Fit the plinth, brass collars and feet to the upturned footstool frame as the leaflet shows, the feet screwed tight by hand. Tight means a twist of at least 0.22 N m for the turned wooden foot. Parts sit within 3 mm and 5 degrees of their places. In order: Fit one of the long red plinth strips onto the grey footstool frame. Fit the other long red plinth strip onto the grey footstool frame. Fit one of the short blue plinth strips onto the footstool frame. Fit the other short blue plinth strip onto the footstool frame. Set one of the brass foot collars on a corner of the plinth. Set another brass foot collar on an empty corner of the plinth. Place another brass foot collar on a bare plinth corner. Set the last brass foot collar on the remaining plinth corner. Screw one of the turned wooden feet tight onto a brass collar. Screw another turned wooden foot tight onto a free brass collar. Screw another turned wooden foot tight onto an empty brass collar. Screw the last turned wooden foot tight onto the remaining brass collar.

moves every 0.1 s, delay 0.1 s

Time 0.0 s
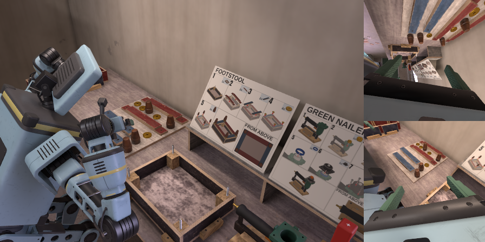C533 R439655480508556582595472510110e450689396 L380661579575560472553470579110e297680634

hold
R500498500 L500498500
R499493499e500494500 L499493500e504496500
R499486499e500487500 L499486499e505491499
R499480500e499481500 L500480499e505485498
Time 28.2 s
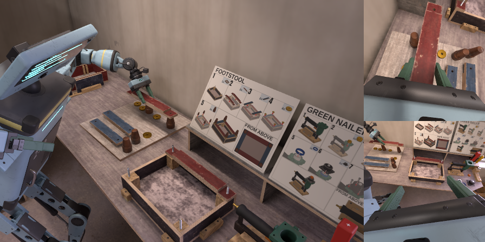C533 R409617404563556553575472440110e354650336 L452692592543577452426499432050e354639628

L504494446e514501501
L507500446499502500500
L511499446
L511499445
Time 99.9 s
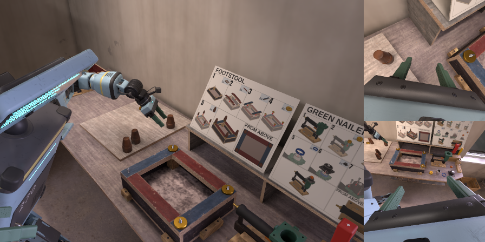C533 R423616344564556553575472440110e369650276 L475696555561579492488499401063e365648568

L484500549500500499500
L483500549500499499500
L483500548500499499500e488506497
L483500548500500499500e493507498
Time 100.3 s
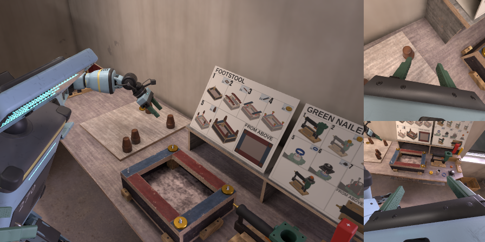C533 R423616344564556553575472440110e369650276 L469696576563577492489499401063e359650567

L484500548e496507498
L484500546501500499500
L486501542500500498500
L488505533
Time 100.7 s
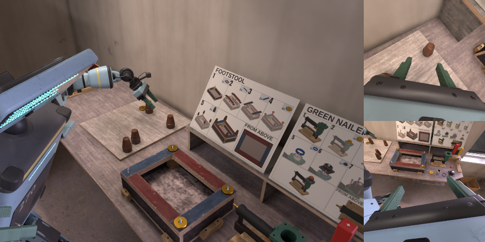C533 R423616344564556553575472440110e369650276 L462696596565576491488498401063e358652566

L492508523
L496508514
L499505506
hold
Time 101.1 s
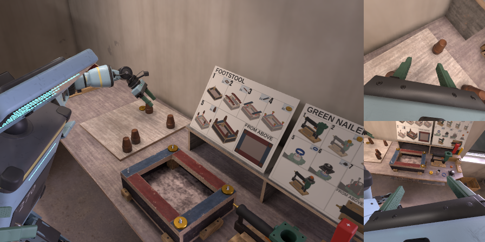C533 R423616344564556553575472440110e369650276 L460698603565575491488498401063e360652567

hold
hold
B497504500
B493511500
B487518500
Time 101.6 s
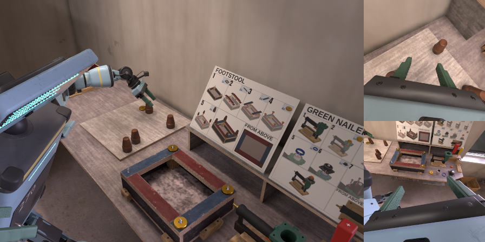C533 R423617344563556553575472440110e368650278 L460698603565576491488499401063e359652569

B483524499
B479529499
B477532499
B477533500
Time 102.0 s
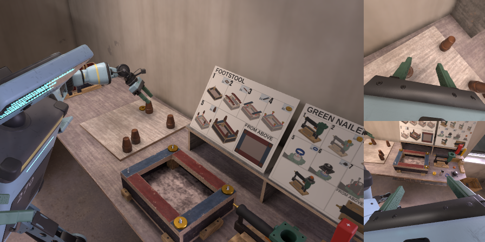C533 R416616356564556553575472440110e360650291 L453698615565576491488498401063e352652581

B477532500
L500500500 B479530500
B482526499
B486520499
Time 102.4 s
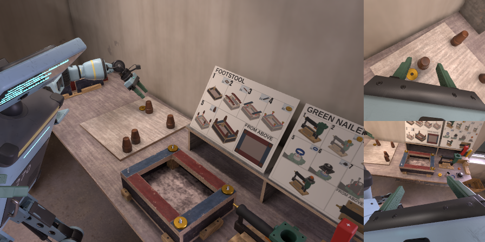C533 R407616371564556553575472440110e352650305 L445698630565575491488498401063e344652595

B491512500
B496505500
hold
hold
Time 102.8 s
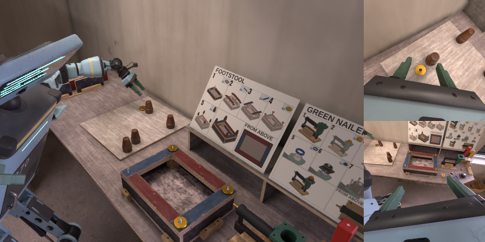C533 R404616375564556553575472440110e350650308 L442698634565575491488498401063e342652598

hold
hold
hold
hold
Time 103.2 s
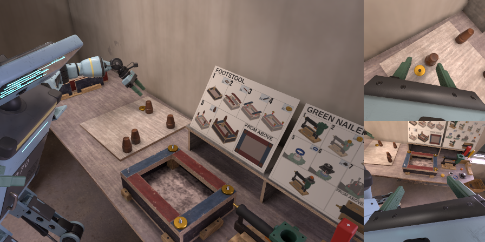C533 R404616375564556553575472440110e350650308 L442698634565575491488498401063e342652598

hold
L500511500
L499524501
L499535501
L499539501e506509500
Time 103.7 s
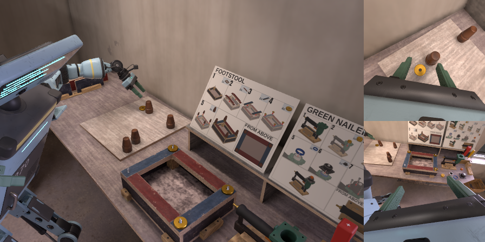C533 R404616375564556553575472440110e350650308 L442705634565575491488498401063e343653598

L499537501
L499533501
L499527500
L499521500501500500500
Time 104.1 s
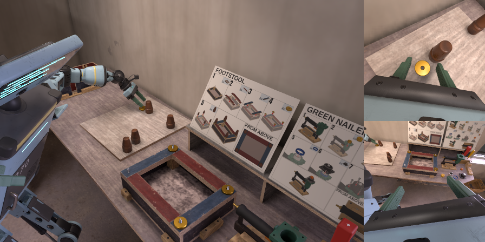C533 R404616375564556553575472440110e350650308 L442721635565575491488498401063e346656598

L499512500
hold
hold
L500500500500500500474
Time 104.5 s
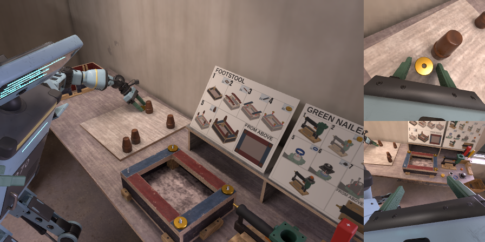C533 R404616375564556553575472440110e350650308 L442725635565575491488499401063e347657598

hold
hold
hold
hold
